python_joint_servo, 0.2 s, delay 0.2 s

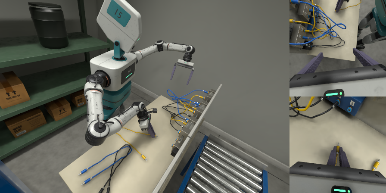R joints 77 53 -97 132 42 -73 75, 441 -160 18, 50 11 -86, 21 -98 0, 12. L joints 122 57 -109 82 128 -90 -65, 485 280 252, -1 -41 -91, -100 2 0, 128. Torso joints 371. Base. Camera 502 -760 764, -22 78 -59, 92 36 14
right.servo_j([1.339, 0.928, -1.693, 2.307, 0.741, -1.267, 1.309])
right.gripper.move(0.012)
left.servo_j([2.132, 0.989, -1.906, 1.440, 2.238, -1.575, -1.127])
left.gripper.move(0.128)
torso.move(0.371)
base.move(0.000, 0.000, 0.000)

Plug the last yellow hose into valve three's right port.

right.servo_j([1.406, 0.979, -1.630, 2.426, 0.846, -1.354, 1.315])
right.gripper.move(0.000)
left.servo_j([2.132, 0.989, -1.907, 1.438, 2.238, -1.575, -1.128])
